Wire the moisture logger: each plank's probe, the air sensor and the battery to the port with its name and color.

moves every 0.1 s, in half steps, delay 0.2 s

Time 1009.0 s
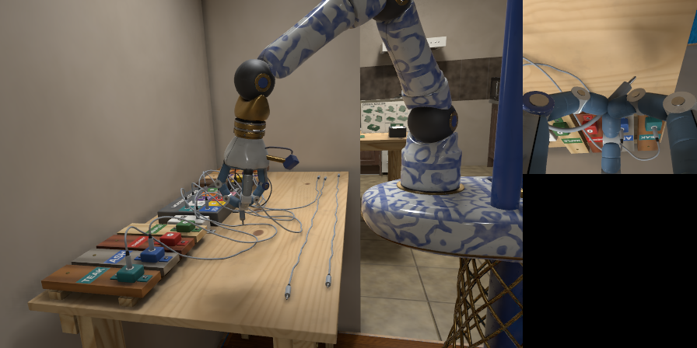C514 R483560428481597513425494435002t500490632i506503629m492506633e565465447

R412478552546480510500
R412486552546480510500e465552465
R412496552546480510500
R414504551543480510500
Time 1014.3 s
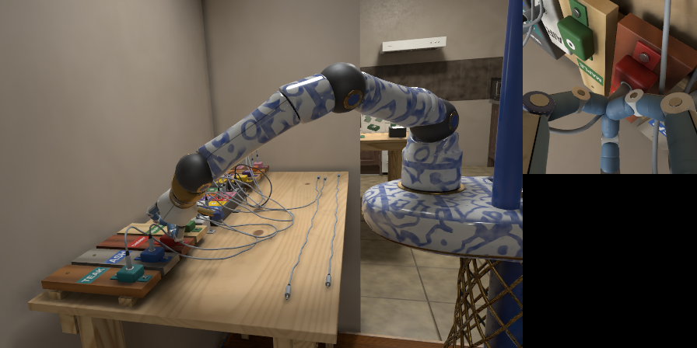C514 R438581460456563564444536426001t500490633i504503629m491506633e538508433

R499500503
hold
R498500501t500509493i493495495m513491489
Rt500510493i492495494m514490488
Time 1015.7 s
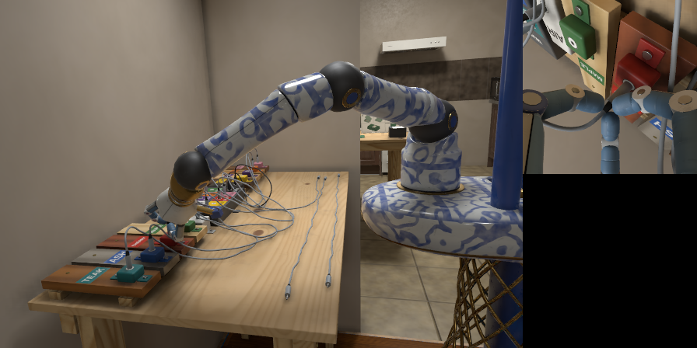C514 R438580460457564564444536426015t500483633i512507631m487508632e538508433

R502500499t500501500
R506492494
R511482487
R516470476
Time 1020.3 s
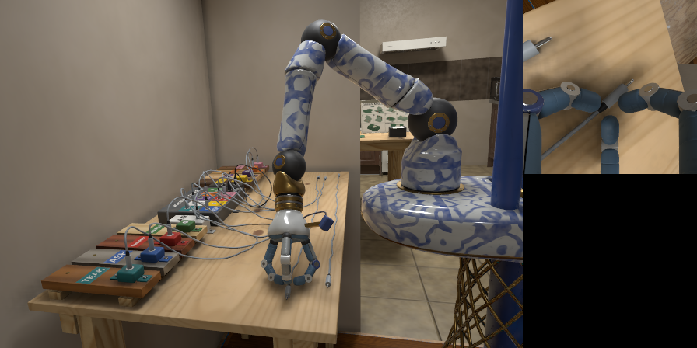C514 R507600414492584446408473472016t500483631i514508630m487508630e538481484

hold
Rt500493505m491505506
Rt500494504m494503504
Rt500494503m494503503
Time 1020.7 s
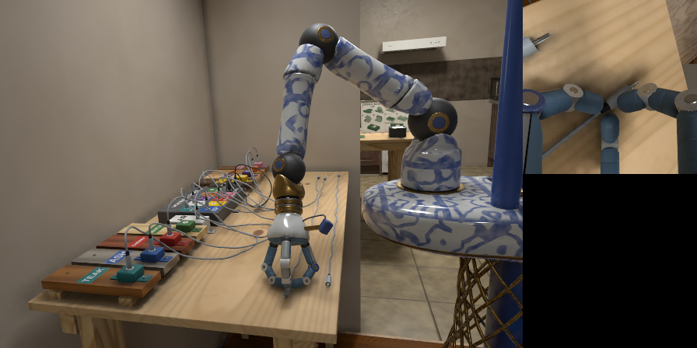C514 R507601414492584447408473472017t500484631i516509632m487508631e536482484

Rt500501502i497499500m499500502
Rt500505501i495498500m503498501
hold
Rt500505500i496497500m504496500
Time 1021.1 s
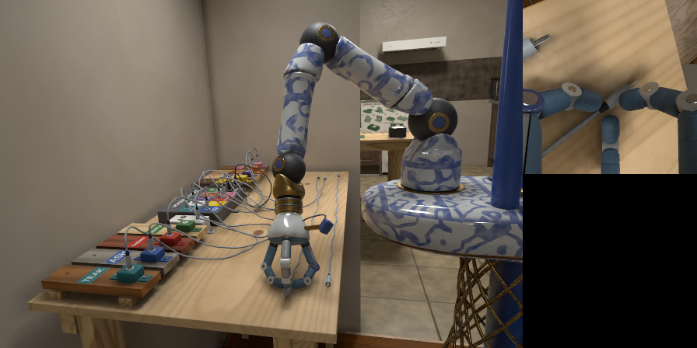C514 R507601414492584447408473472019t500483633i515509633m485510633e537482484

Rt500505500i496497500m504496500
Ri500499500m504496500
Rt500499500m504497500
Rt500501499i499499499m501499499
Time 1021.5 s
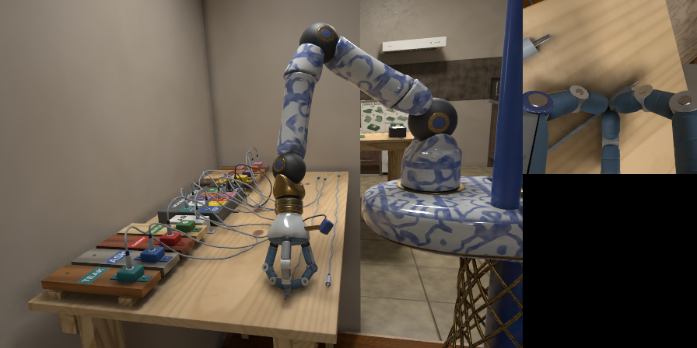C514 R507601414492584447408473472008t500489633i511507633m490506633e536482484

Rt500503498i495497498m503497497
Rt500505498i494496497m504497496
hold
Rt500504497m505496496
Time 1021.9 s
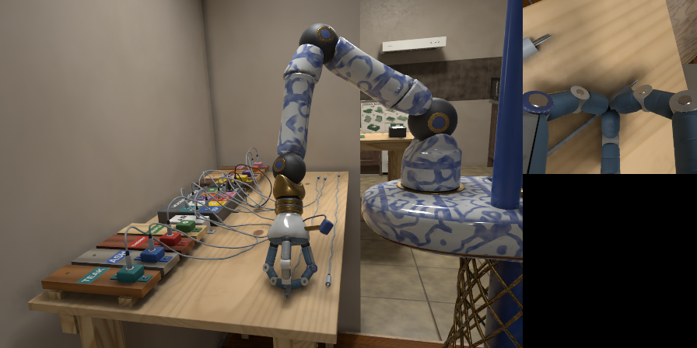C514 R507601414491584446408473472006t500489633i511506632m491506633e536482485

R500506500t500505497i496498499
R500500500i496498499m506495495
R500494500
R502488499t500504498i500500501m505496497
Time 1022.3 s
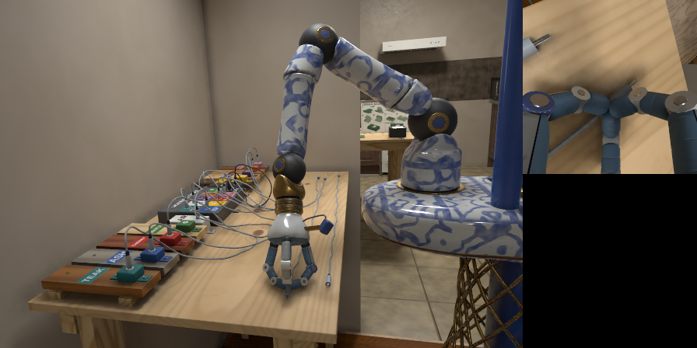C514 R507601414491584446408473472002t500491633i506503629m492506633e536482485

R502484499e525468483
R500480500m505495496e530464480
R500476500i499499500e533460481
R502468499e539458479
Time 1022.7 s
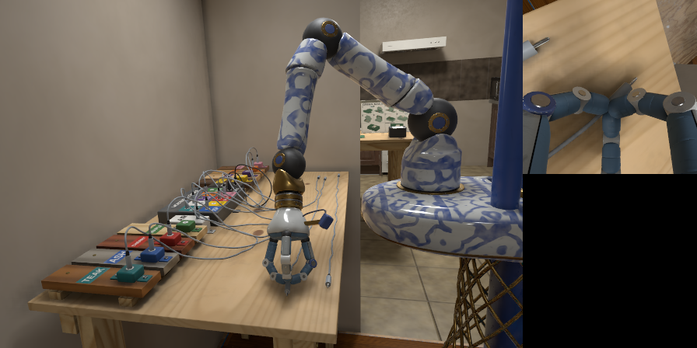C514 R507598414492584446408473472002t500491633i506504630m492507633e538480483

R501466502e541458478
R501480502e530468484
Re515482491
hold
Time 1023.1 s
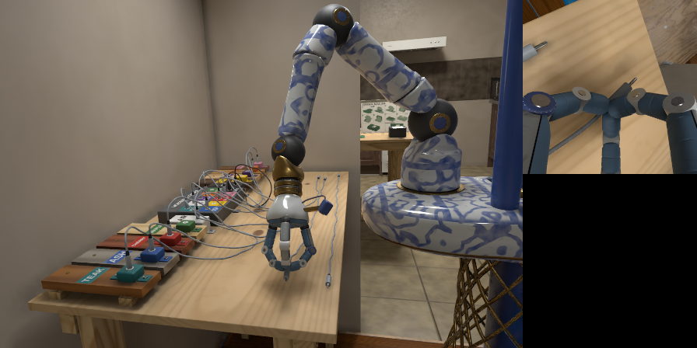C514 R507590414491584447408473472002t500491633i506503630m492506633e545472480

hold
hold
R494486510
R490466522
R485450537
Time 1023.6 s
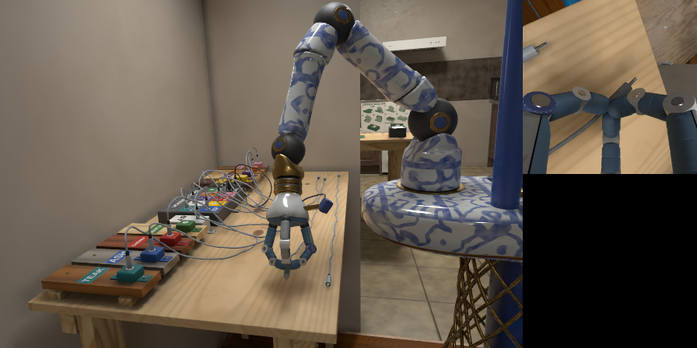C514 R507590414492584447408473472002t500491633i506503630m492506633e546471479

R479440552
R471444568
R463456582497500499500t500505496i498499499m506495495
R457470595t500506496m507494494
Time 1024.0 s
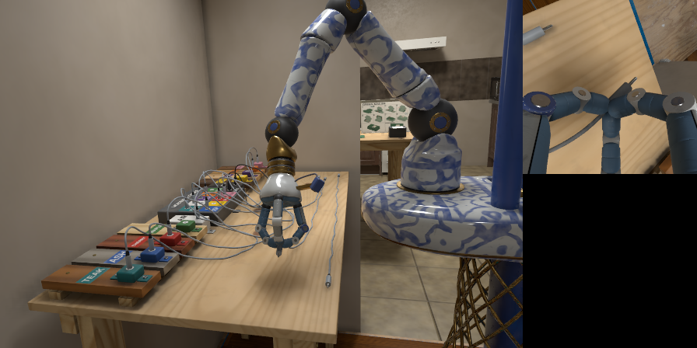C514 R502578423491584447408473472002t500491633i506503630m492506633e555464481

R454476604500500500500i497498498
R452478607
R453480605
R455482601507498500500
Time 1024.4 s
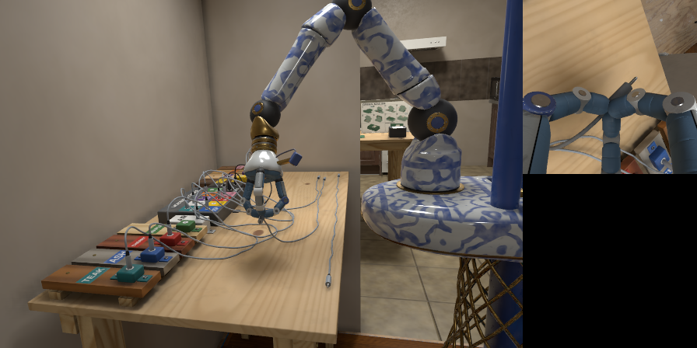C514 R494571442492584446408473472002t500491633i506503630m492507633e556463487

R459484592513496502500
R463484582520494502500
R466486576527492503500
R468488568533492504500
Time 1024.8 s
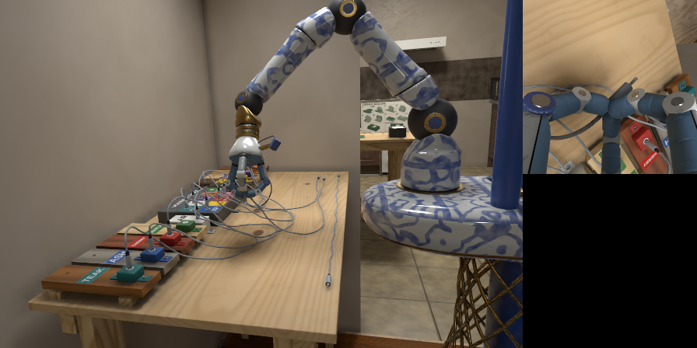C514 R485566464492586450408474469001t500491633i506503630m492507633e555465492

R469490562537490504500
R471490557540488504500e497498464
R473492553543486505500
R476492549547486505500
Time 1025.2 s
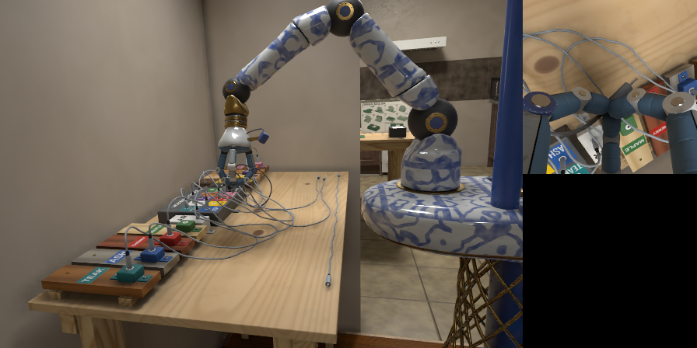C514 R477563483493596473412482456001t500491633i506503630m492507633e552466488

R476494549550486505500
R475494548548486506500
R476496547548486506500
R477496548550486505500
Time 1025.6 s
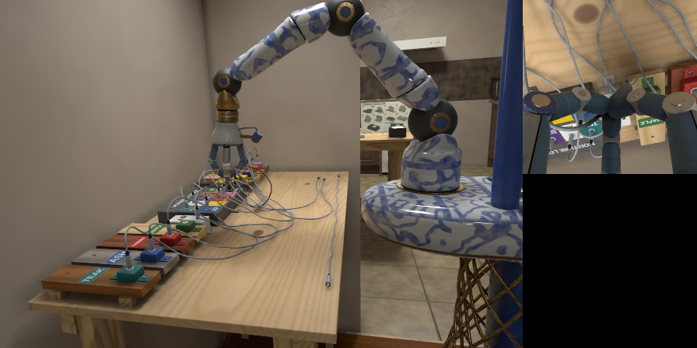C514 R471561495491599506418496443001t500491633i506503630m492507633e551467480

R477496548550486505500
R476496547550486505500
R476498547547486505500
R478502545545486506500
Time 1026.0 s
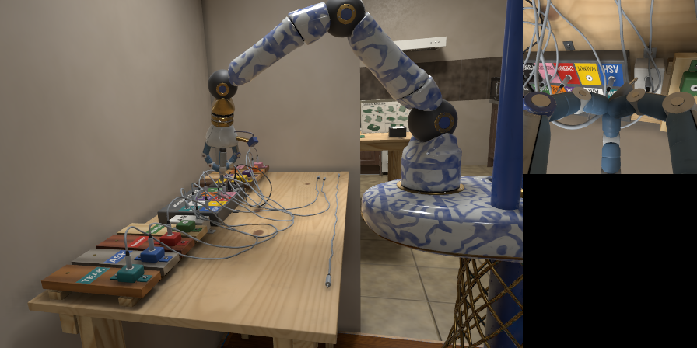C514 R466559508485591539424515437001t500491633i506503630m492507633e548469472

R478510545543486505500
R479518543535488505500
R482528541528492504500
R485542537520494502500
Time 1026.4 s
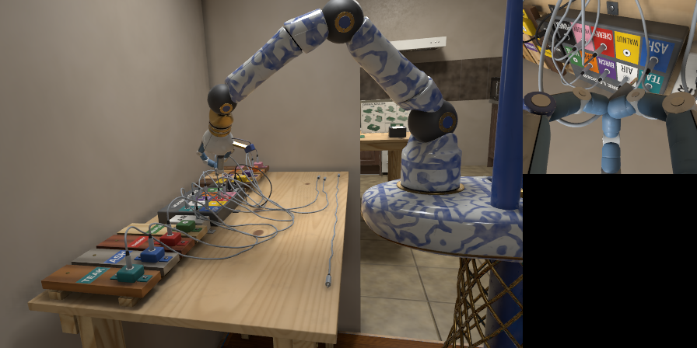C514 R462558518478576562429531437001t500491633i506503630m492507633e546473465

R486554531510496501500
R488560530505498501500
R490558527
R494548517
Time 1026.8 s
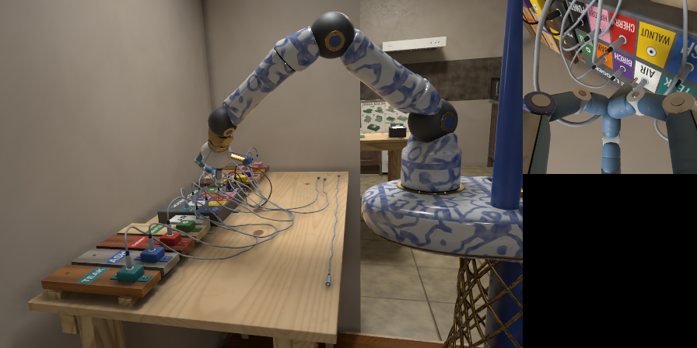C514 R458566526474566571431539439001t500491633i506503630m492507633e539482461

R497536511t500505497i498499499m506495495
R499520505t500504497i499499500m505495496
hold
hold
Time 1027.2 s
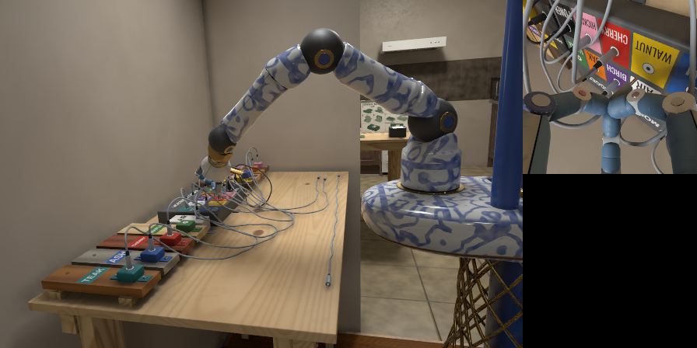C514 R456576531474564572431540439001t500491633i506503630m492507633e534489461

hold
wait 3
R502500499
hold
R500502500
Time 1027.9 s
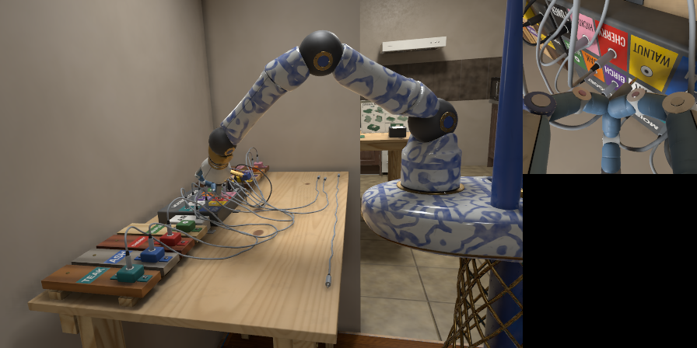C514 R456576531474565572431540439002t500491633i506503630m492507634e534489461

hold
R500504500
R501510497
R500516493499502503500
R498518497
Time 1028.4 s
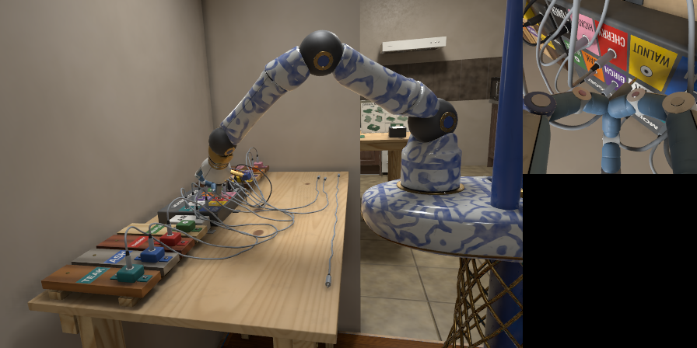C514 R456576531474565572431540439002t500491633i506503630m492507634e534489461

R497516502
R495514503
R497514502
R497512502
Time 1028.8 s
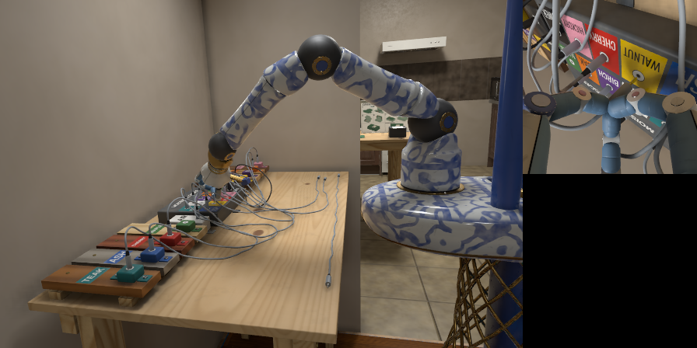C514 R455580530473564572430539439002t500491633i506503630m492507634e533492461

R498510504
R501510502
R502510499
Rt500505497m506495495
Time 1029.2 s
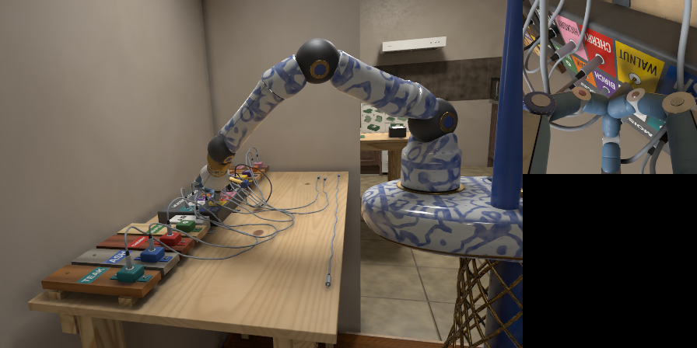C514 R455582531473564572430539440002t500491633i506503630m492506634e531493461

Ri498499499m507495495
R500506500t500506496i497498498m508494494
hold
Rt500508495i496498497m509493492
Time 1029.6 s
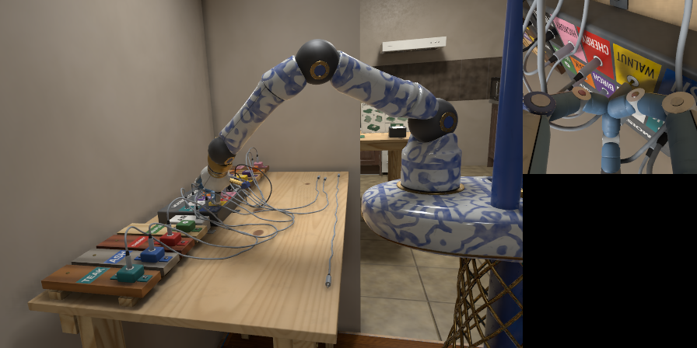C514 R455582531473564572430539440002t500491633i506503630m492506634e531494461

R500508500t500511492i491495493m514491488
R500510500t500513490i489494491m516489485
R500514500i489493491
R500520500m517489485
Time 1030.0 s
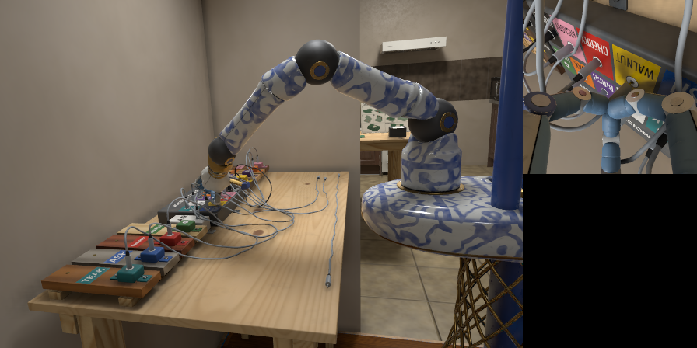C514 R455582531473564572430539440001t500491633i505503630m492506634e531494461

R500524500
R498526501
R498526501
R498528501
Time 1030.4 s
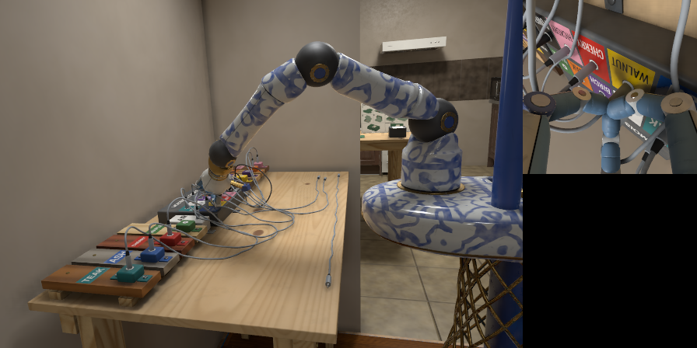C514 R455584530473564572430538440001t500491633i505503629m492506633e531495460

hold
hold
R498520504
R498512504
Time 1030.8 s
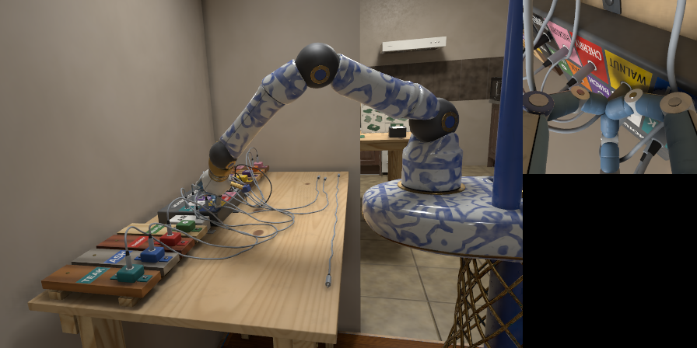C514 R455584530473564572430538440001t500490633i504502629m491505633e530496460

R498508504
R498504504
R498502504
R498502504
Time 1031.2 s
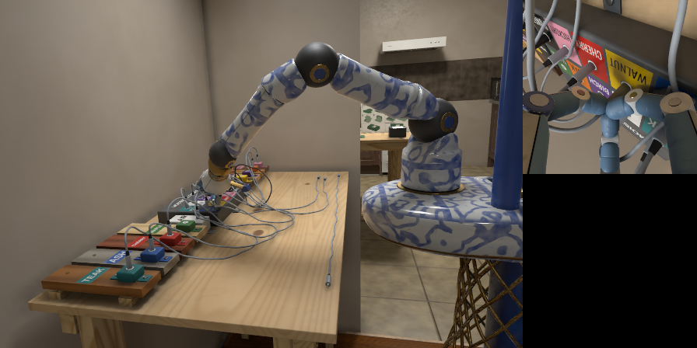C514 R455584530473564572430539440001t500490633i504502629m491506633e531495460

R499502503
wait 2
Rt500511492i491495493m514490487
Rt500503496i499499498m506495493
Rt500494499i508505502m495501498
Rt500490500i511507503m491503499
Rt500490501i512507504m490504500
Ri511507504m494503501
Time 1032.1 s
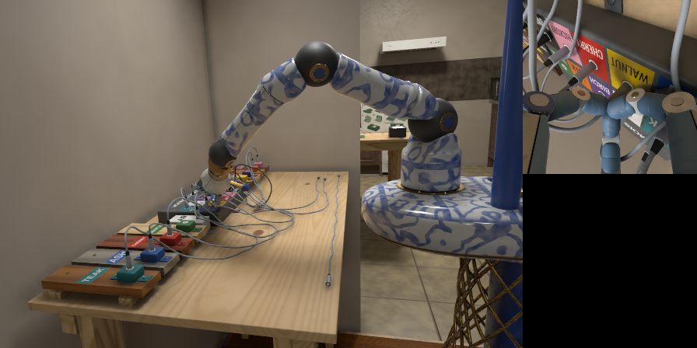C514 R455584530473564572430539439005t500488632i507504629m491506631e531495460

Rt500499500i508504503
R499504498i507504503
R501500495i506503502
R504490486i506503502
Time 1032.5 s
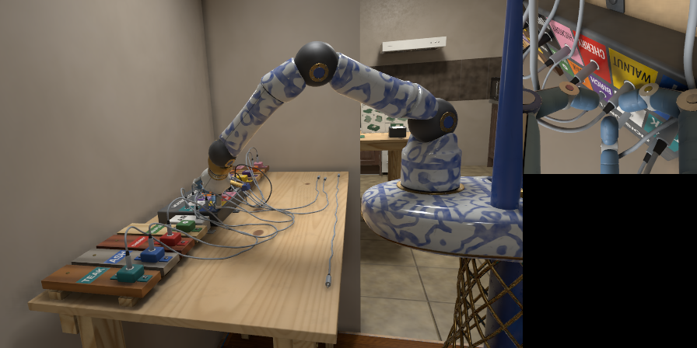C514 R455584531473565572430539439022t500480633i516509632m483509632e531495461

R507478477
R511464468i502501501
R516448460t500496500i501501500m497502501
R520432451i499500499m497502500
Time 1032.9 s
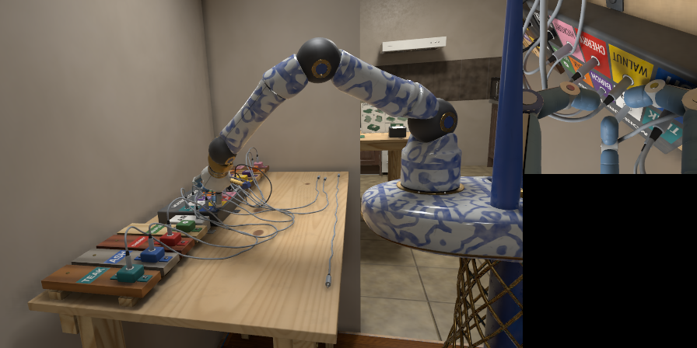C514 R456581528473565571430538439026t500481633i521512634m483509632e533492459

R524426451
R531426458499500498500
R544440483499500494500i499499499
R560462518498498489500
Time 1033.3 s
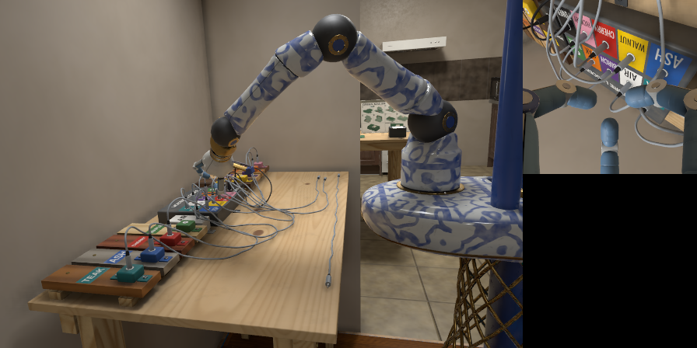C514 R460567518473564572431538439030t500477633i521512633m481511632e541481455

R571484553496496486500
R579500574495496484500
R584508583495496484500
R585508585495496484500
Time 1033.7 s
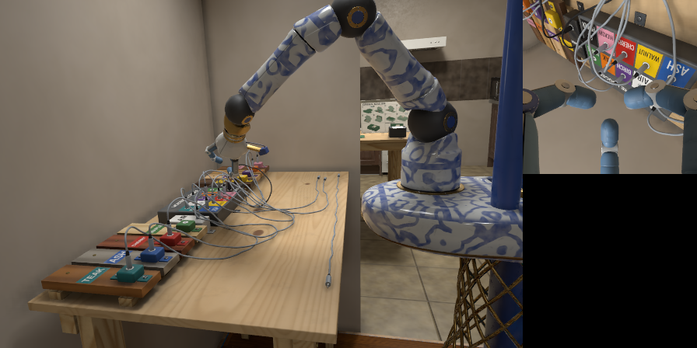C514 R472557521476567570435542437030t500477633i520512633m480511632e552469459

R585508585495496484500
R583512586495496484500
R581514587495496484500
R580518588494496482500
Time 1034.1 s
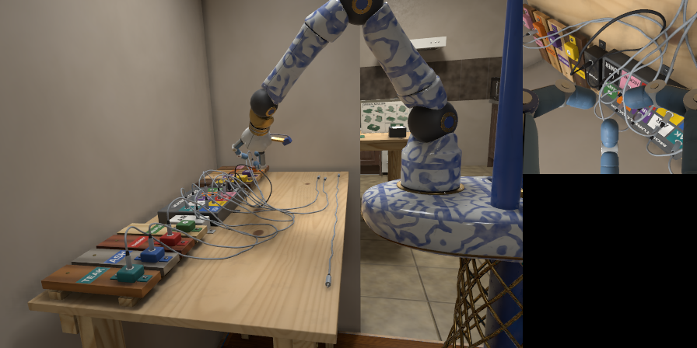C514 R491559539481572566442547433030t500477633i520512632m480511632e558462469

R579520586495496484500
R577522587495496484500
R575522588495496484500
R576524590495496484500
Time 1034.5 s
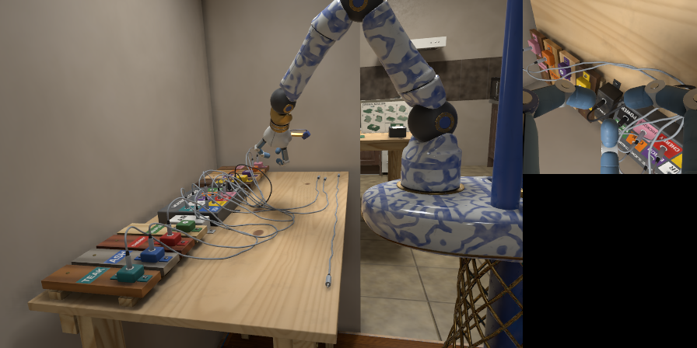C514 R509562558488577563451551429030t500477633i520511632m480511632e561460480

R575528588495496484500
R574530589495496484500
R572530590495494484500
R574530589495494484500
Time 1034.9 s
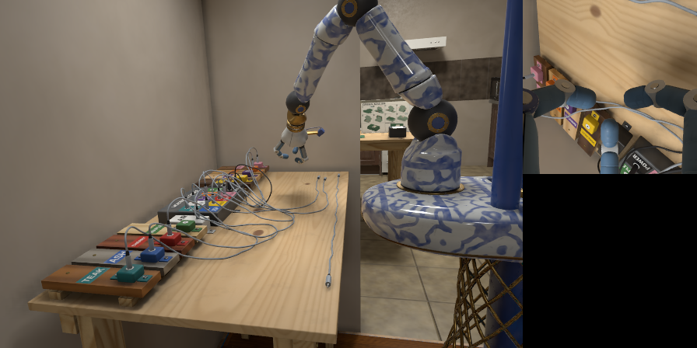C514 R528568580497581559461553425030t500477633i520511632m480511632e561462497

R572530585496496486500
R567532581497496488500
R560536574497496488500
R555538565497496490500
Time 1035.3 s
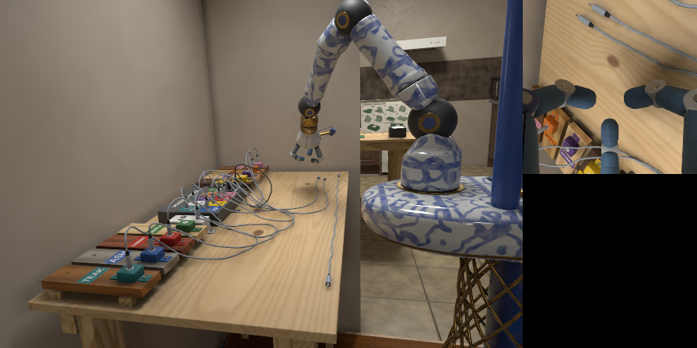C514 R544574599504583556470555422030t500477633i520511632m480511632e564467514

R546542554498496492500
R541546546498498492500
R535548540499498494500
R533548536499498494500
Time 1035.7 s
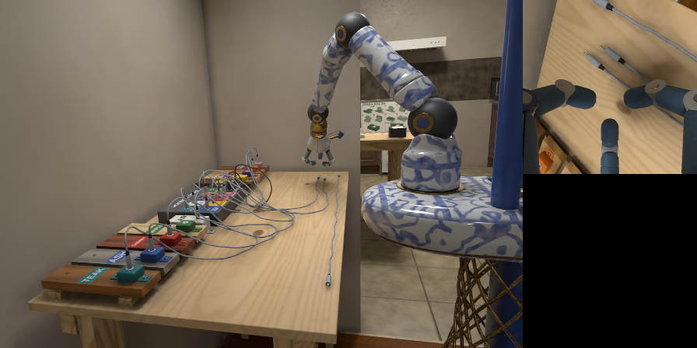C514 R554582612509584554475554420030t500477633i520511632m480511632e566472524

R528544532499498494500
R521534524500498496500
R513522513
R505510504
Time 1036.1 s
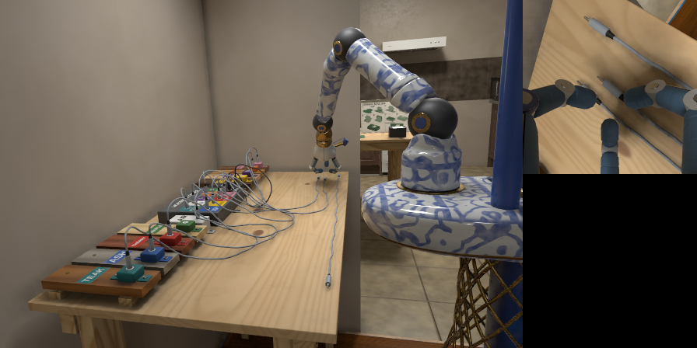C514 R562592620512584552479554418030t500477633i520511632m480511632e566480534

hold
hold
R491514501501500502500t500501500i498499500m501499500
R482526501502502503500t500507496i491495495m509495495
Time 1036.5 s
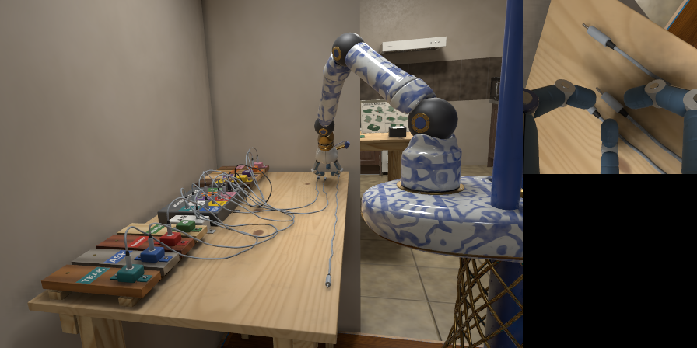C514 R564594622513584553480554418030t500477633i520511632m480511632e566482536

R484528500502502503500t500502500i498499500m502499500
R490526499t500504498i494497497m506497497
R496522500t500512493i485491489m515491489
R498518501t500501500i498499500m502499500
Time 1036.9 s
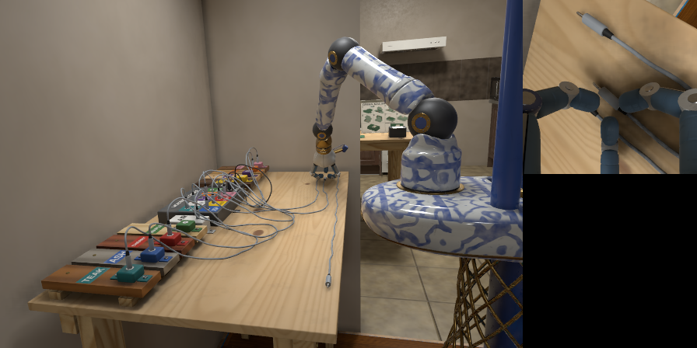C514 R561599622512584553479555419021t500481631i516509631m485509631e562487536

R500512500t500496504i505503505m495503505
Rt500493505
Ri507505505m491506507
R500508500i505504503m491507507
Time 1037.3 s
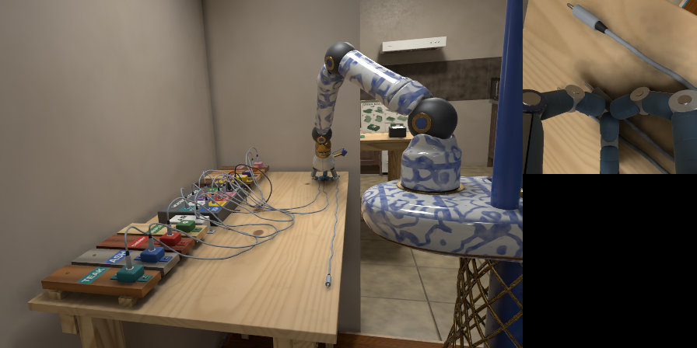C514 R560601622511584554479555419012t500483632i512506630m490505627e560488536

Ri505504502
Ri505504503m494506504
Rm494506503
Ri504504503
